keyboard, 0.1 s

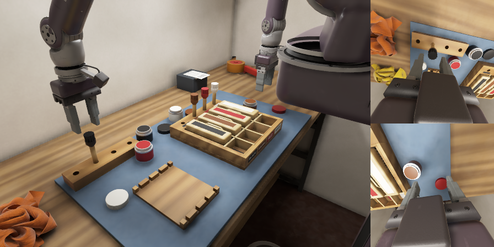R 306 357 912, 0 100 1, 64 0 77, 70. L -259 309 539, 0 100 0, 63 0 78, 43. Base. Camera 1276, -1 50 87, 100 2 0

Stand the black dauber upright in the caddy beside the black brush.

L> f2 w1
